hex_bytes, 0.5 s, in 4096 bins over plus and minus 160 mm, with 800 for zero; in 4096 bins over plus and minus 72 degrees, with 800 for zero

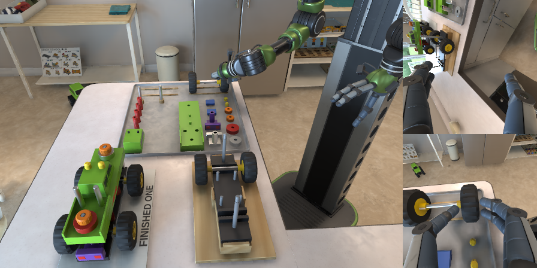R 98 568 1087, -4 64 77, 100 -1 6, 38, tips 0 -28 145, 12 26 146, -12 27 146. L 422 467 682, -66 72 -23, 68 69 23, 126, tips 0 75 145, 12 -74 147, -12 -74 147. Base. Camera 1567, 0 63 78, 100 0 0

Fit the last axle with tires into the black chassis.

7D3804824800800800E2280082D8018007DB8068007BA806800800800800800800000800800800800800800800800800800800800
